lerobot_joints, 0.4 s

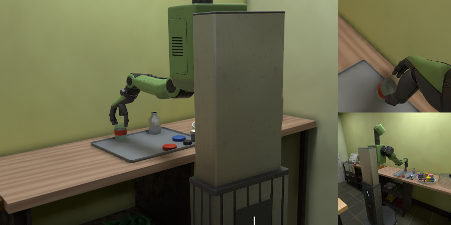R joints 49 -11 45 -59 -12, 720 -22 85, 0 0 -100, 95 30 0, 57, tips 15 11 125, 23 83 125, 6 83 126, -10 40 66. Torso joints 796. Base. Camera -904 696 496, 84 -50 -21, -52 -85 -3
{"j1.pos": 49.4, "j2.pos": -10.6, "j3.pos": 45.2, "j4.pos": -58.7, "j5.pos": -11.7, "grip.pos": 60, "thumb_x.pos": 15.4, "thumb_y.pos": 10.6, "thumb_z.pos": 124.7, "index_x.pos": 23.4, "index_y.pos": 82.7, "index_z.pos": 125.1, "middle_x.pos": 6.0, "middle_y.pos": 83.0, "middle_z.pos": 125.6, "ring_x.pos": -9.7, "ring_y.pos": 40.1, "ring_z.pos": 66.2, "t1.pos": 796.4, "forward.pos": 0.0, "left.pos": 0.0, "turn_left.pos": 0.0}

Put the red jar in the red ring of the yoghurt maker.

{"j1.pos": 49.4, "j2.pos": -10.5, "j3.pos": 43.7, "j4.pos": -57.1, "j5.pos": -11.5, "grip.pos": 60, "thumb_x.pos": 15.3, "thumb_y.pos": 10.2, "thumb_z.pos": 124.4, "index_x.pos": 23.4, "index_y.pos": 83.3, "index_z.pos": 125.0, "middle_x.pos": 6.0, "middle_y.pos": 83.8, "middle_z.pos": 125.2, "ring_x.pos": -9.7, "ring_y.pos": 40.1, "ring_z.pos": 66.7, "t1.pos": 796.4, "forward.pos": 0.1, "left.pos": 0.0, "turn_left.pos": 0.0}
